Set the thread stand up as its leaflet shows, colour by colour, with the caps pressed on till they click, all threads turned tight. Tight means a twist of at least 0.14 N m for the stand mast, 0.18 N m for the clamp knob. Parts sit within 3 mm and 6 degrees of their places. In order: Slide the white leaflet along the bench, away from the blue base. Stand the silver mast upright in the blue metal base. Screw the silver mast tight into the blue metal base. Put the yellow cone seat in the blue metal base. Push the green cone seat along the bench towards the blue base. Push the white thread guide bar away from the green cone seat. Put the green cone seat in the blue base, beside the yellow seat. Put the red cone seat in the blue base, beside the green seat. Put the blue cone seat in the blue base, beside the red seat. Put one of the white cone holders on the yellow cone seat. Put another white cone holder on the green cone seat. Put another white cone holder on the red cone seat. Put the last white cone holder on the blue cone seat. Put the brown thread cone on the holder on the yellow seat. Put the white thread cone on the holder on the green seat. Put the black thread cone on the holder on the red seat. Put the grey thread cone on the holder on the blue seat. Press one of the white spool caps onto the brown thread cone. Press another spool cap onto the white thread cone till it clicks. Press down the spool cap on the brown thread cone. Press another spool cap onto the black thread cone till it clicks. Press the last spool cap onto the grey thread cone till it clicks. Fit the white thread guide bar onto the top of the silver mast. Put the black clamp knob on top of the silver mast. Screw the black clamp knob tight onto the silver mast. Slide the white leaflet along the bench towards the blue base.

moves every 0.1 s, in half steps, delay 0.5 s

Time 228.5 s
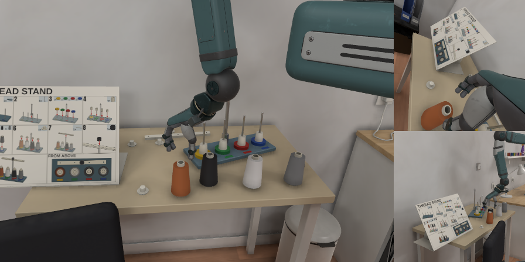C526 R494599413500600500424500565058t515510625i524583626m507583625e507459407

R500514500t500502500m500499500
Rt500506499i499497499m499497499
R500500500t500501500m500499500
Rt500505499i500496499m500497499
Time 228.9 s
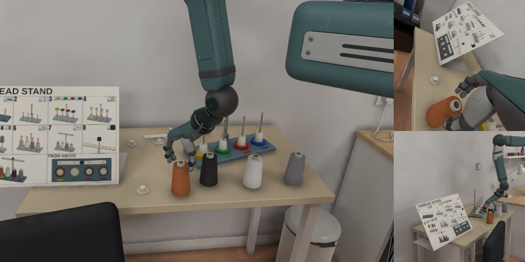C526 R494609413500600500424500565050t515515625i524580626m507580625e506469407

Rt500508499i500495500m500495500
Rt500509498i500495500m500495499
Rt500509499i500495500m500495500
Rm500495499
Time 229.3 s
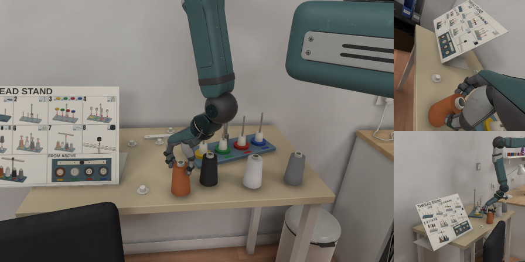C526 R494611413500600500424500565042t515519624i523576625m506577625e506471408

Rt501509499i499495499m500494499
Rt501510498i499494499
hold
hold
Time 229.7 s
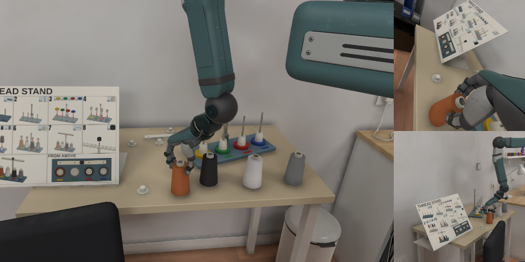C526 R494611413500600500424500565038t515522624i524574625m507575625e506471408

R501480504500502500500
R503458509
R509434528500508500500
R514420546500512500500
R519414562500516500500
